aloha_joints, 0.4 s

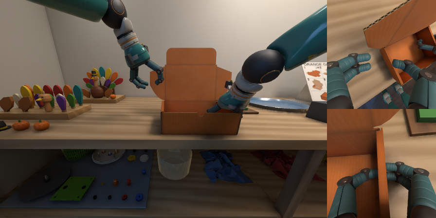R joints 108 58 -120 100 -129 40 5, 610 -226 915, 63 -2 -78, -4 -100 -1, 4, tips 0 -9 128, 12 12 130, -12 12 130. L joints 102 44 -82 70 -75 58 -72, 634 45 1040, 31 -40 -87, -49 -84 21, 43, tips 0 30 130, 12 -29 130, -12 -29 130. Torso joints 479. Base. Head 0 17. Camera 199 1 1079, 96 0 -29, 0 -100 0
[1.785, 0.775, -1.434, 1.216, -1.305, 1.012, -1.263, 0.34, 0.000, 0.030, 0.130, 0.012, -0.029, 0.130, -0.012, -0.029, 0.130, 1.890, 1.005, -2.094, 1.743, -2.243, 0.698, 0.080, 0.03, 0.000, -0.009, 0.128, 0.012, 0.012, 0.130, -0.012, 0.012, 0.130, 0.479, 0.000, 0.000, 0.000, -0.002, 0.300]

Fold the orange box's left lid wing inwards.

[1.760, 0.532, -1.308, 0.636, -1.124, 1.232, -1.828, 0.34, 0.000, 0.031, 0.130, 0.012, -0.029, 0.130, -0.012, -0.030, 0.130, 1.848, 1.004, -2.078, 1.749, -2.354, 0.711, 0.157, 0.00, 0.000, 0.000, 0.123, 0.012, 0.004, 0.126, -0.012, 0.002, 0.125, 0.478, 0.000, 0.000, 0.000, 0.001, 0.301]
